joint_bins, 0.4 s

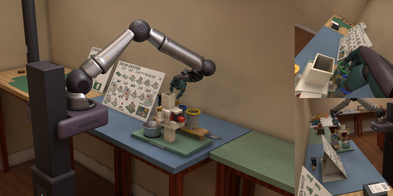R joints 15 56 -28 68 62 103 -128, 538 -119 1134, -14 31 -94, 17 94 28, 22, tips 15 21 124, 15 73 125, 6 43 74, -10 40 66, -22 40 59. Torso joints 852. Base. Camera -870 -1382 1759, 66 68 -32, 72 -69 0

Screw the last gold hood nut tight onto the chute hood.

119 130 127 116 102 129 95 60 128 128 128 128 128 128 128 128 128 128 128 128 128 128 128 128 128 128 128
